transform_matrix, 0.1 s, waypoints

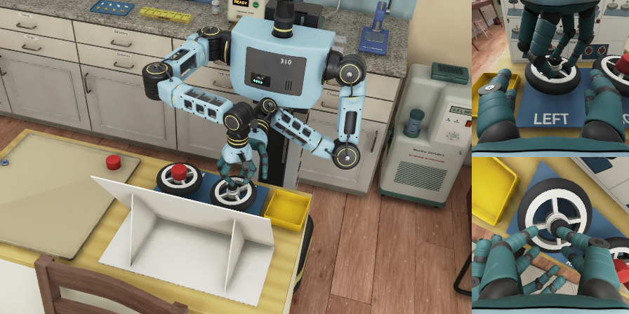R 444 -13 111, 1 1 -100, 58 -81 0, 25, tips 19 -25 131, 19 16 128, -19 25 131, -19 -26 131. L 386 -3 108, 93 -1 -37, -1 -100 0, 112, tips 19 66 131, 19 -66 131, -19 -66 131, -19 66 131. Base. Camera 1495 289 1112, -73 -21 -64, -31 95 4
right matrix: 0.812 0.584 0.014 0.444 0.584 -0.812 0.008 -0.013 0.016 0.001 -1.000 0.111; gripper: 0.025; thumb: 0.019 -0.025 0.131; index: 0.019 0.016 0.128; middle: -0.019 0.025 0.131; ring: -0.019 -0.026 0.131
left matrix: 0.367 -0.007 0.930 0.386 -0.001 -1.000 -0.007 -0.003 0.930 0.002 -0.367 0.108; gripper: 0.112; thumb: 0.019 0.066 0.131; index: 0.019 -0.066 0.131; middle: -0.019 -0.066 0.131; ring: -0.019 0.066 0.131
base: 0.000 0.000 0.000

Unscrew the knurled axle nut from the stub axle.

right matrix: 0.965 -0.261 0.003 0.446 -0.261 -0.965 0.000 -0.002 0.003 -0.001 -1.000 0.107; gripper: 0.067; index: 0.019 0.059 0.130; middle: -0.019 0.024 0.131
left matrix: 0.364 -0.006 0.931 0.388 -0.002 -1.000 -0.006 -0.003 0.931 0.000 -0.364 0.108
